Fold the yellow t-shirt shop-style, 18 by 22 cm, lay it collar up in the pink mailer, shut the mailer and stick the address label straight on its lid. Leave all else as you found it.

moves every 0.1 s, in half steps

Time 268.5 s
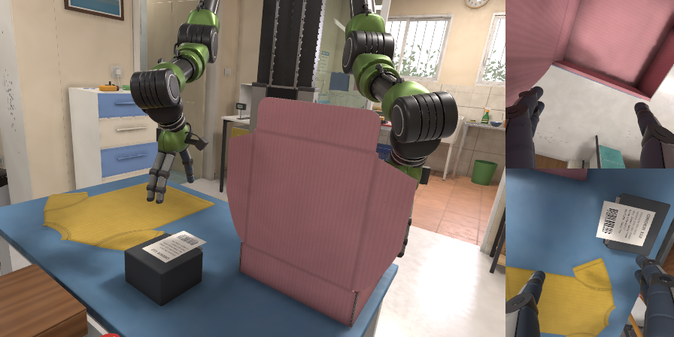C516 R458565429500600500467500406126t500425646i512574647m488574647e459480494 L572565392500600500533500594126t500575645i512426647m488426647e567481458

R500498503 L500498503
R501498504498502501500 L507500512492498503500
R502500503497504502500 L519502528479492509500
R505500506495508504500 L525500539471488512500
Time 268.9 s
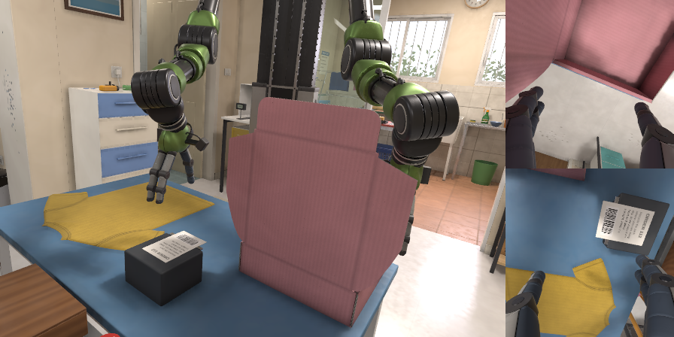C516 R459565429499600499465499406126t500425646i512574647m488574647e459481495 L574566394497600494531507595126t500575645i512426647m488426647e568484462

R508500507494510505500 L522494538470484511500
R510500510495512507500 L515492526475480507500
R511502507493514508500 L508494517479476506500
R512502509493516508500 L505496509481472505500
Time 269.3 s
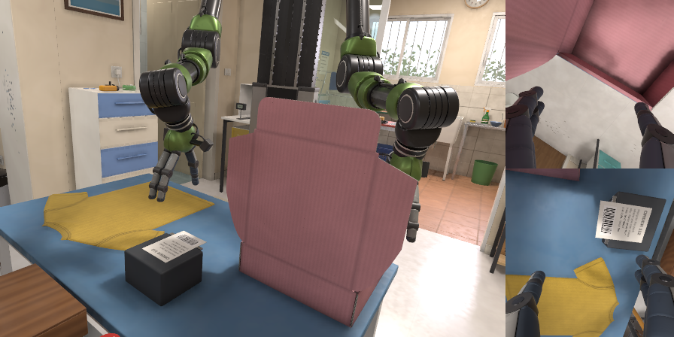C516 R460565430495600496460495409126t500425646i512574647m488574647e460483498 L577565398494598479520521596126t500575645i512426647m488426647e570493478

R515502509492520509500 L503494508481468505500
R517498512491522507500 L502492506481466505500
R518496516489524509500 L502490509481462505500
R520494522489524509500 L499486511482460504500
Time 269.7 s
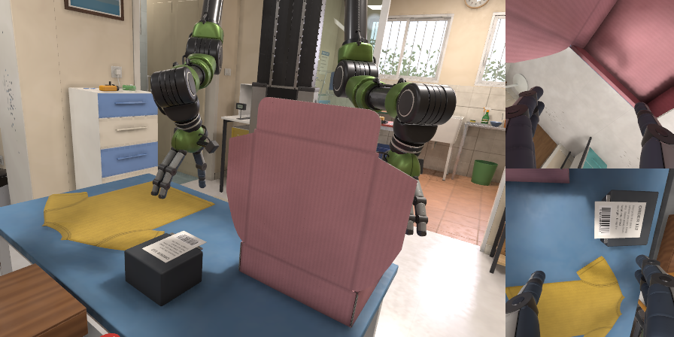C516 R463565431490599492449488415126t500425646i512574647m488574647e462488505 L577564398497595468500532595126t500575645i512426647m488426647e571496486

R523494526491526507500 L496484511484458505500
R522492528489528506500 L494482512487456505500
R522490528491528505500 L494482512488456507500
R523486533491528505500 L491478515491456507500
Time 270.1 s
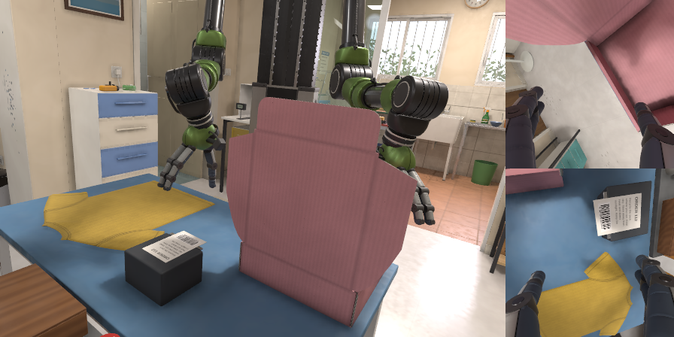C516 R467564436483598488435480427126t500425646i512574647m488574647e464493514 L577561400505591459472541587126t500575645i512426647m488426647e570498493

R524484534492528503500 L491478517492456509500
R524482537491530502500 L489476521493458511500
R524480540493530501500 L489474524496458511500
R526480543493530501500 L485472527496458511500
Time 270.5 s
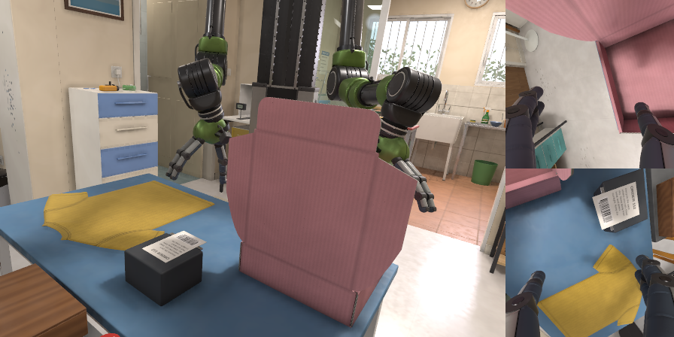C516 R472561442479597487423476441126t500425646i512574647m488574647e465496524 L575556403510590458448541575126t500575645i512426647m488426647e570499499

R526478546493528498500 L485472527499458511500
R527476547495528497500 L482472529500458513500
R525472549495528497500 L481470530501460512500
R527470550496528495500 L479470534503460513500
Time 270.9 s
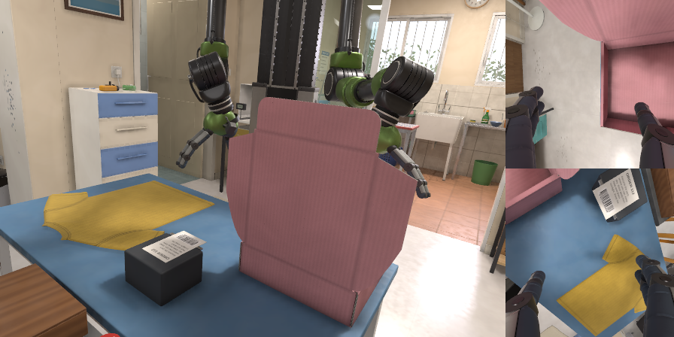C516 R476556450478597487414475456126t500425646i512574647m488574647e465499534 L572552408515591461428537559126t500575645i512426647m488426647e569500505

R526468556496528495500 L477468536505460513500
R527468557497528492500 L475466540505462513500
R527466557498528491500 L474464541507462515500
R527464560498528491500 L472464545507464515500
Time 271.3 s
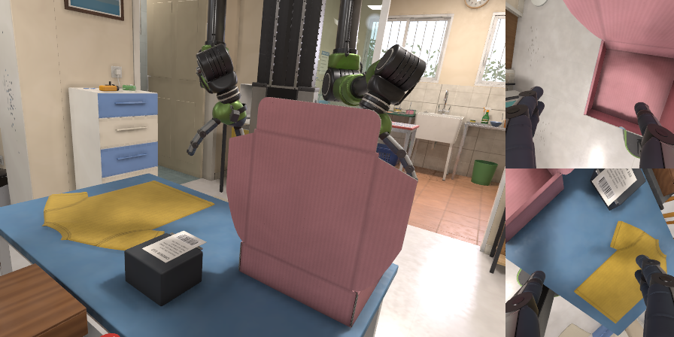C516 R481551459481598489407478472126t500425646i512574647m488574647e465501545 L568546415515593468413528541126t500575645i512426647m488426647e568501510

R528462562500528490500 L469464545510464515500
R528460565500528490500 L467462546512464516500
R528458565501526489500 L467462549512464516500
R528456565503526488500 L465460550512466516500
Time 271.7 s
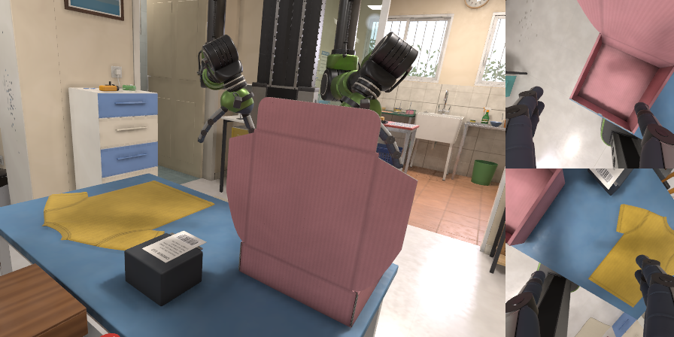C516 R485545469484598492402483486126t500425646i512574647m488574647e463501555 L563540422513596476405519525126t500575645i512426647m488426647e568501515

R528456565503524488500 L464460551514468517500
R524456563503522488500 L464460548515470516500
R523458558503520488500 L465462546514474515500
R522460554506518488500 L466464542514476512500
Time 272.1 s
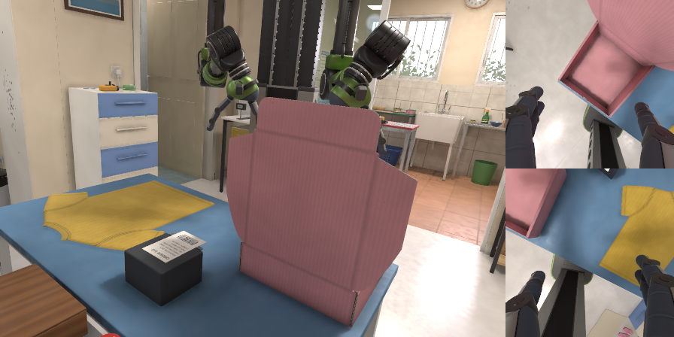C516 R491536481492600495400492501126t500425646i512574647m488574647e461500565 L556533431507599487400508506126t500575645i512426647m488426647e568501520

R520462551504516489500 L468466537514478512500
R517464545504514489500 L472468532513482510500
R515468542504514492500 L474472528512484509500
R513472536504512492500 L476476524511486507500
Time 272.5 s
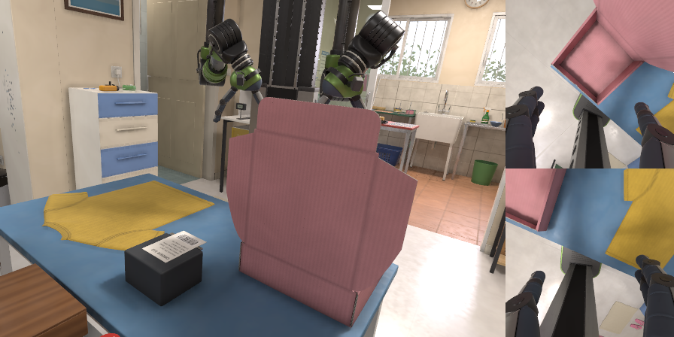C516 R494530488497600499400497510126t500425646i512574647m488574647e460499571 L551527437502600495400502495126t500575645i512426647m488426647e568501521

R512476531502510493500 L478478520512488506500
R509484524503506495500 L484484515
hold
hold
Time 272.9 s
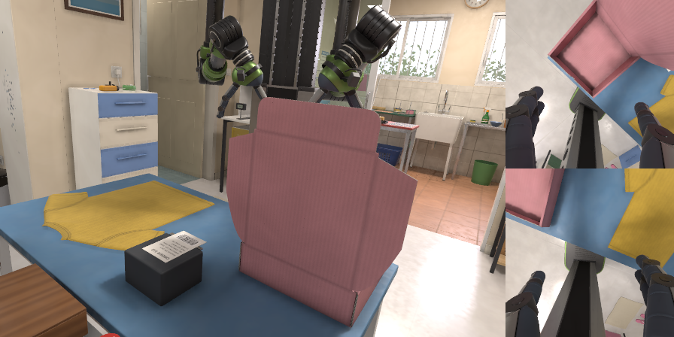C516 R495528492500600500401500513126t500425646i512574647m488574647e459498574 L548525439500600500400500491126t500575645i512426647m488426647e568501521

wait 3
R500498503
L501498504500498500500
hold
hold
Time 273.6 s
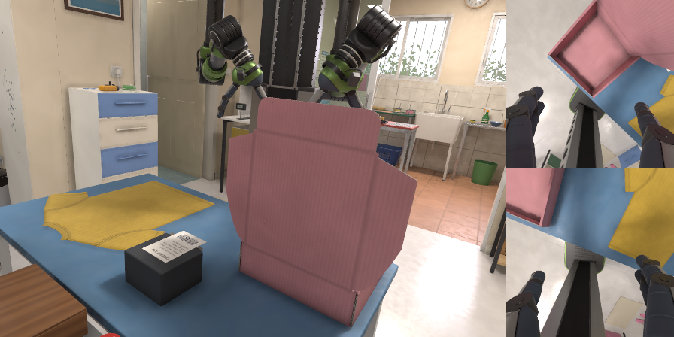C516 R495528492500600500401500513126t500425646i512574647m488574647e459498574 L548525439500600500400500490126t500575645i512426647m488426647e568501521

hold
B500500499
B500497491
B500491476
B500485460
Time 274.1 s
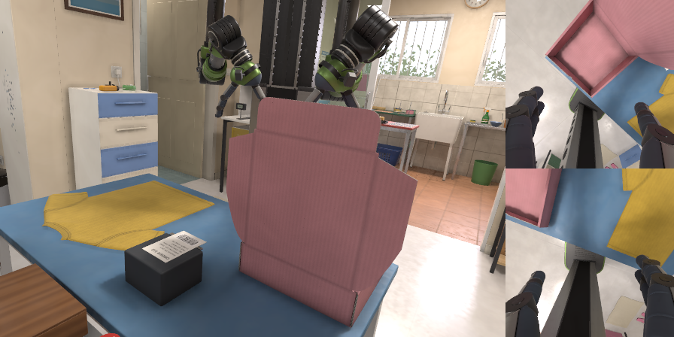C516 R493527493500600501401500516126t500425646i512574647m488574647e458498576 L544525439500600500400500493126t500575645i512426647m488426647e566501520

B499479447
B499475437
B499473430
B499473427
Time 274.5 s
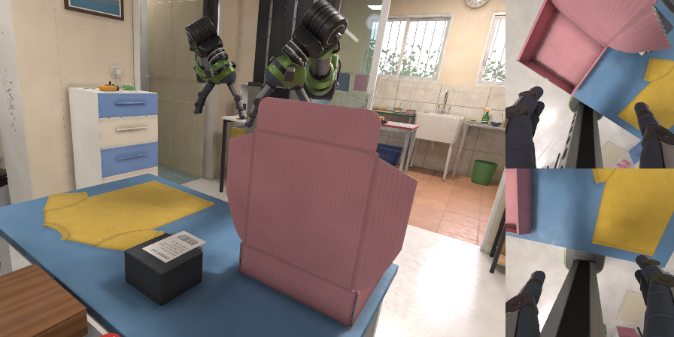C516 R473528503500600500406500533126t500425646i512574647m488574647e454498591 L513525441500600500401500511126t500575645i512426647m488426647e550501517

B498473428
B498475433
B499478441
B500483453
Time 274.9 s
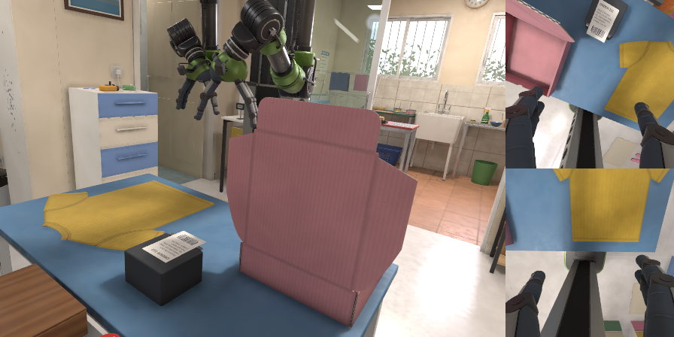C516 R454528519500600500414500551126t500425646i512574647m488574647e453498608 L482525449500600500405500530126t500575645i512426647m488426647e533501517

B500488468
B500494484
hold
hold
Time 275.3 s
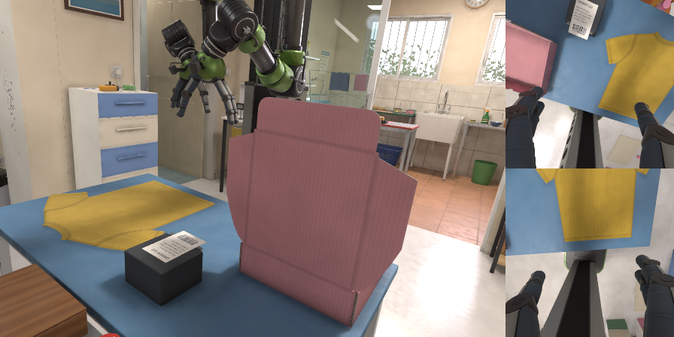C516 R449528524500600500417500556126t500425646i512574647m488574647e453498614 L472525453500600500407500536126t500575645i512426647m488426647e527501517

hold
hold
hold
L498498504
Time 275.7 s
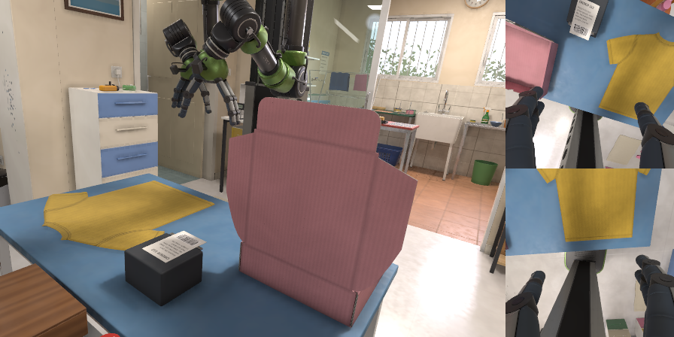C516 R450528524500600500417500556126t500425646i512574647m488574647e454498613 L473525453500600500407500536126t500575645i512426647m488426647e528501517

hold
hold
hold
hold
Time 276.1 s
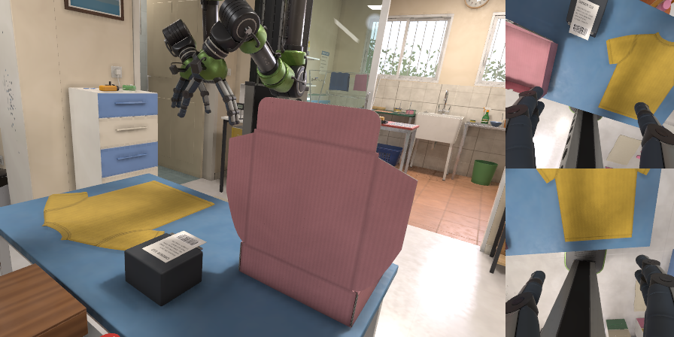C516 R449528524500600500417500556126t500425646i512574647m488574647e453498613 L473525453500600500407500536126t500575645i512426647m488426647e528501517

R501502502 L501502502
R501510502e500512500 L501510502e500512500
R500522503e500524500 L500522503e500524500
R501536502e500538500 L501534502e500538500
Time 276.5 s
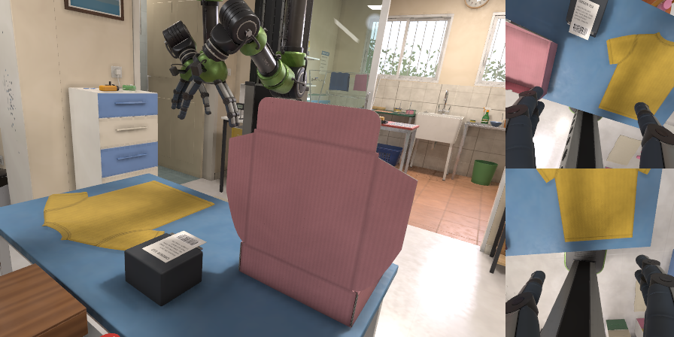C516 R449529524500600500417500556126t500425646i512574647m488574647e453500614 L473527453500600500407500536126t500575645i512426647m488426647e528502517

R501546502e500546500 L501544502e500546500
R501556502e500550503 L501556502e501550502
R501562502e501552504 L501564502e504552505
R501558502e500552503 L501560502e502552503
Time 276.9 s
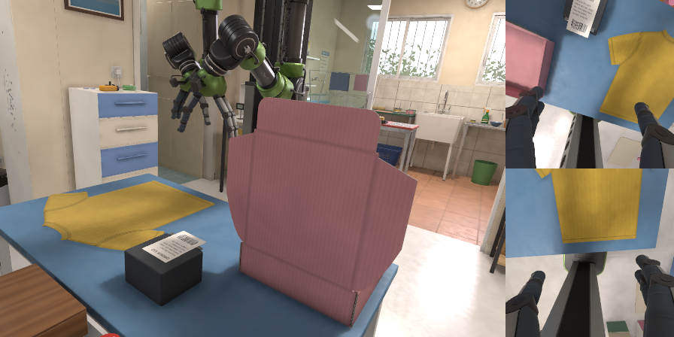C516 R449539524500600500417500556126t500425646i512574647m488574647e454508614 L473536453500600500407500536126t500575645i512426647m488426647e528511518

R501554502e501552502 L501552502e501552502
R501552502e500552500 L501548502e500552500
R501552502e500552500 L501550502e500552500
R501552502e500552500 L501552502e501552502
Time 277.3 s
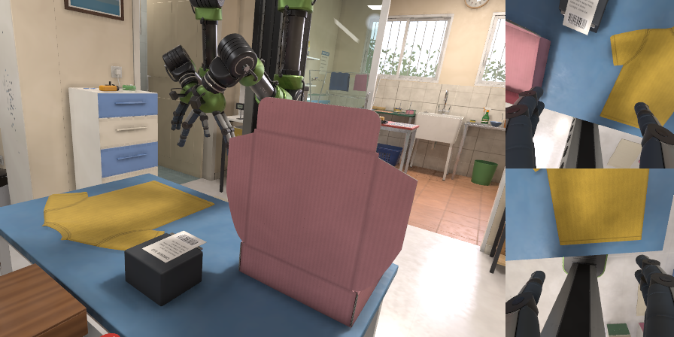C516 R449547524500600500417500556126t500425646i512574647m488574647e454517614 L473545453500600500407500536126t500575645i512426647m488426647e528520518

R501550502e500552500 L501550502e500552500
R500550503e500552500 L501550502e500552500
R500548503e500552500 L501548502e500552500
R501550502e500552500 L501550502e500552500
